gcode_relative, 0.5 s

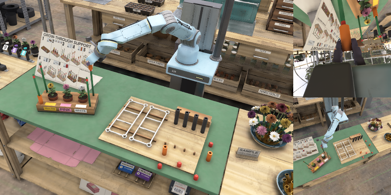R 634 -411 284, 0 -62 -78, 100 0 1, 21. Base. Camera 1701 329 1064, -73 -27 -63, -39 92 5

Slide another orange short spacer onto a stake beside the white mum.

G91 G1 X-0.8 Y1.3 Z-76.6 A0.0 B0.0 C0.0 S0.0
